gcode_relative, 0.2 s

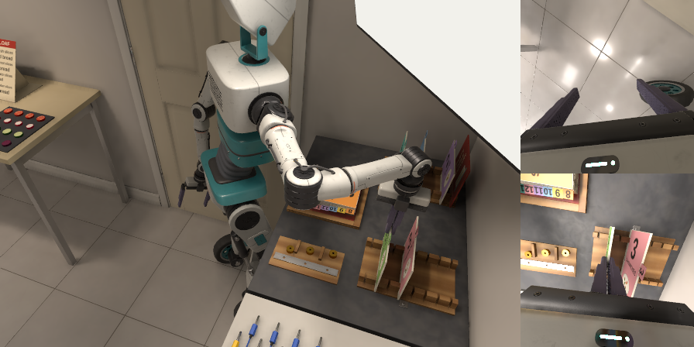R 297 -550 974, -2 2 -100, 77 -64 -3, 4. L -181 326 393, -34 0 -94, 94 3 -34, 128. Base. Camera -299 -1128 1860, 24 71 -67, 94 -33 -2

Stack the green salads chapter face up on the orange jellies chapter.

T1 G91 G1 X2.7 Y1.0 Z30.2 A1.0 B-1.1 C-0.6 S0.0
